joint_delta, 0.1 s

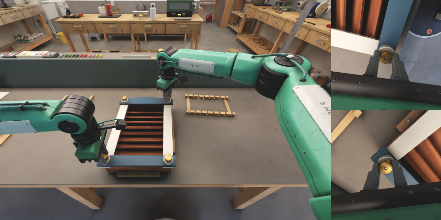R joints 97 11 -101 70 -81 84 1, 684 -8 100, 1 -1 -100, -84 55 -1, 25. L joints 94 58 -93 142 91 -88 -1, 361 213 100, -1 0 -100, -100 -9 1, 24. Torso joints 606. Base. Head 0 44. Camera 138 2 541, 72 0 -70, 0 -100 0

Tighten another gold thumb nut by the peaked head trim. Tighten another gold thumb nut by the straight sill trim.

R512496477500515487810476 L496499500500497498191476 T502 B500500500
